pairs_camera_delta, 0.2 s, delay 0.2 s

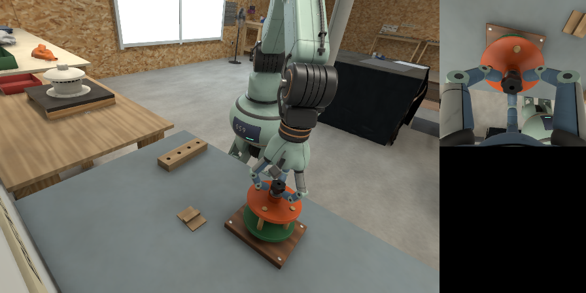R 134 102 536, -8 83 55, -50 -51 70, 38, tips 0 -27 131, 23 13 132, -24 13 132. Base. Camera 1312, 9 -83 -55

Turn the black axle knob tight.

position x=+1 y=+0 z=+0 rotation rx=+3.8 ry=-41.3 rz=-27.1 grip=+3 thumb thumb_x=+0 thumb_y=-1 thumb_z=+1 index index_x=+1 index_y=+0 index_z=+0 middle middle_x=-1 middle_y=+2 middle_z=+0 | base forward=+0 left=+0 turn_left=+0.0
